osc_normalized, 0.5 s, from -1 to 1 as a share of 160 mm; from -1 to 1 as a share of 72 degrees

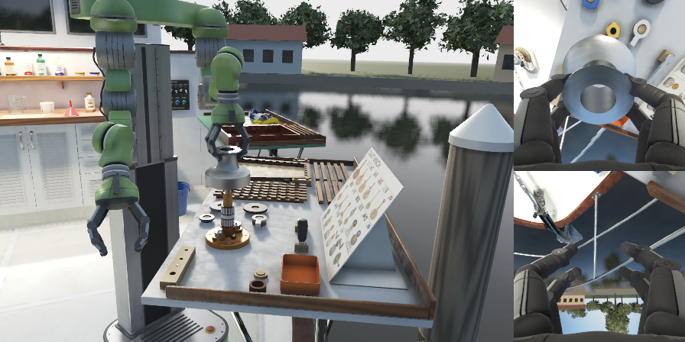R 554 -493 151, 54 -31 -79, 50 87 0, 54, tips 18 -35 146, 18 35 147, -18 35 147, -18 -35 147. L 475 -96 269, 0 0 -100, 49 87 0, 46, tips 18 33 145, 18 -29 145, -18 -29 145, -18 27 145. Base. Camera 1275 -889 549, -63 73 -28, 75 66 2

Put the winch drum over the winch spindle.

[0.000, -0.002, -0.001, 0.000, 0.000, 0.000, 0.14, 0.000, 0.000, 0.000, 0.000, 0.000, 0.000, 0.000, 0.000, 0.000, 0.000, 0.000, 0.000, 0.012, 0.007, -0.074, -0.020, 0.002, 0.000, 0.50, 0.000, 0.000, 0.000, 0.000, 0.000, 0.000, 0.000, 0.000, 0.000, 0.000, 0.000, 0.000, 0.000, 0.000, 0.000]
